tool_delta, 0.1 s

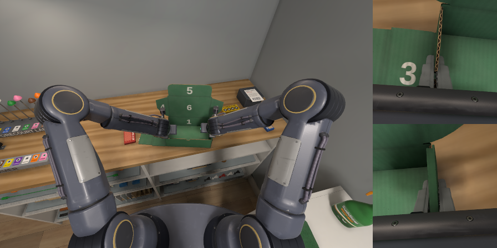R 128 648 501, 1 83 56, 100 1 -4, 10. L -101 654 498, 2 83 56, 100 0 -3, 3. Base. Head 0 50. Camera 673, 0 77 64, 100 0 0

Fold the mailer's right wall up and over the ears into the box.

R498499506500503500498 L498501507501502499497 B500500500
